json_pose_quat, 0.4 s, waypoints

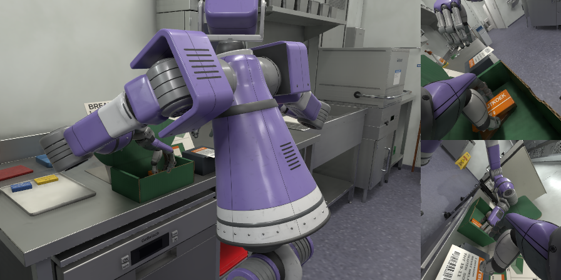R 343 -229 1053, 29 8 -95, 18 97 14, 58, tips 15 11 124, 21 83 125, 4 83 125, -13 84 122. L 381 -63 933, 0 0 -100, 0 100 0, 40, tips 15 -19 125, 21 -74 126, 4 -74 125, -13 -73 122. Base. Camera -469 641 1344, 65 -72 -26, -74 -67 1
{"right": {"position": [0.343, -0.229, 1.053], "rotation": [0.144, 0.098, 0.983, 0.057], "gripper": 0.058, "thumb": [0.015, 0.011, 0.124], "index": [0.021, 0.083, 0.125], "middle": [0.004, 0.083, 0.125], "ring": [-0.013, 0.084, 0.122]}, "left": {"position": [0.381, -0.063, 0.933], "rotation": [0.002, -0.002, 1.000, 0.001], "gripper": 0.040, "thumb": [0.015, -0.019, 0.125], "index": [0.021, -0.074, 0.126], "middle": [0.004, -0.074, 0.125], "ring": [-0.013, -0.073, 0.122]}, "base": [0.000, 0.000, 0.000]}

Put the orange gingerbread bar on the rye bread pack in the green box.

{"right": {"rotation": [0.144, 0.098, 0.983, 0.058], "middle": [0.004, 0.084, 0.125]}, "left": {"rotation": [-0.002, -0.002, 1.000, -0.002], "gripper": 0.050, "thumb": [0.015, -0.014, 0.125], "index": [0.021, -0.078, 0.126], "middle": [0.004, -0.080, 0.125], "ring": [-0.013, -0.080, 0.122]}}
